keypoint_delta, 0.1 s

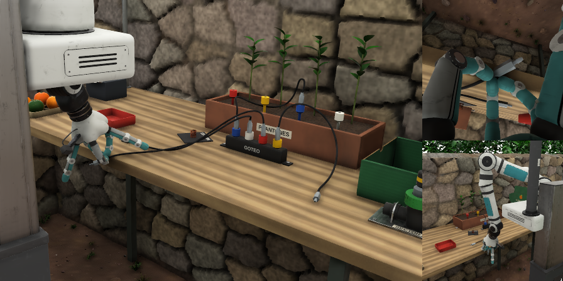R -265 480 1214, 32 90 30, -25 -23 94, 6, tips 0 -12 132, 112 -37 130, 9 12 132, -3 4 132, -112 -36 129. Base. Camera 476, 1 33 95, 100 -4 0

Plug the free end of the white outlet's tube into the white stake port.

R500500500498499506501502495t500504498i496501503m497496498r501499499l506502505 B500500500
